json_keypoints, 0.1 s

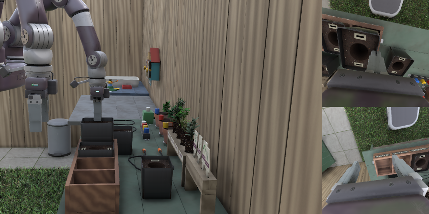R 273 -448 263, 0 1 -100, 0 100 1, 94. L 412 -32 182, 2 -5 -100, 1 100 -5, 3. Base. Camera 454 -1405 495, 15 97 -19, 99 -14 4
{"right": {"points": [273.3, -448.7, 382.6, 272.8, -504.5, 262.1, 272.8, -390.5, 263.2]}, "left": {"points": [410.1, -26.6, 301.9, 412.5, -20.9, 181.5, 412.3, -43.6, 182.6]}, "base": [0.0, 0.0, 0.000]}

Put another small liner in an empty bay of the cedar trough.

{"right": {"points": [273.5, -448.6, 382.5, 272.9, -504.6, 262.0, 273.0, -390.6, 263.1]}, "left": {"points": [410.1, -25.8, 272.0, 412.6, -20.3, 151.6, 412.3, -44.1, 152.8]}, "base": [0.0, 0.1, 0.000]}
